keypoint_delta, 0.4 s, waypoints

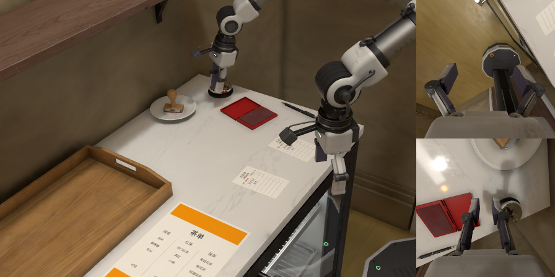R -23 801 1402, -22 97 5, -50 -16 85, 22. L 208 699 818, 0 100 0, -14 0 99, 96. Camera 886, -4 58 81, 100 6 0

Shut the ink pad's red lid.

R536539498534503523528505508 L500500500499500500499500500
